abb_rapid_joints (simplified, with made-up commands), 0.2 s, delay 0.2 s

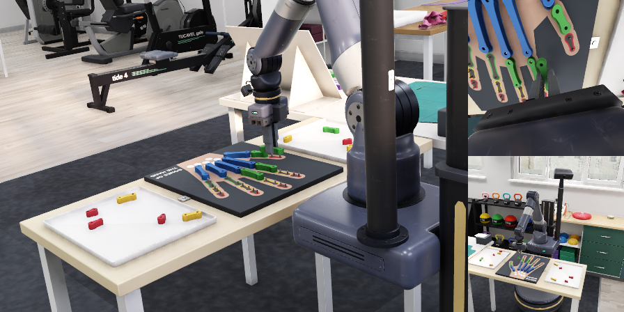R joints 6 33 102 0 45 -20, 447 -45 866, 0 0 -100, 23 -97 1, 10. Torso joints 470. Base. Camera -728 968 1375, 75 -57 -32, -63 -77 -10
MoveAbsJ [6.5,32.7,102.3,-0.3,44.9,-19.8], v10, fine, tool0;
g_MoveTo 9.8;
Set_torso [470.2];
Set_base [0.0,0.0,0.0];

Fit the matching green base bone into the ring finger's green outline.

MoveAbsJ [-8.2,34.3,101.3,0.1,44.5,11.8], v300, fine, tool0;
g_MoveTo 0.0;
Set_base [0.2,-0.1,0.0];
